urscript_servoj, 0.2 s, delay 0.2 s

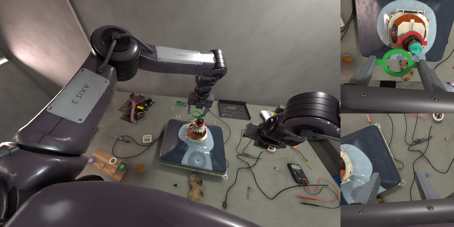R joints 125 57 -123 133 -79 -16 -3, 443 -266 473, 41 -19 -89, -27 -96 8, 58. L joints 109 0 -116 69 -72 27 -19, 542 -16 453, -1 0 -100, 4 -100 0, 71. Torso joints 868. Base. Head 15 50. Camera 131 17 914, 62 17 -77, 26 -97 0
servoj([2.1778, 0.9969, -2.1461, 2.3173, -1.3732, -0.2721, -0.0561]) # right
rq_move(120) # right
servoj([1.9061, 0.0008, -2.0235, 1.2075, -1.2646, 0.4790, -0.3232]) # left
rq_move(90) # left
set_torso([0.868])
set_base([0.000, 0.000, 0.0000])
set_head([0.2621, 0.8732])

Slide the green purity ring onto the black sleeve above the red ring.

servoj([2.1772, 0.9895, -2.1437, 2.3179, -1.3748, -0.2697, -0.0487]) # right
servoj([1.8690, -0.1721, -2.0698, 0.9560, -1.2779, 0.5567, -0.3702]) # left
rq_move(104) # left
set_base([0.000, 0.000, 0.0003])
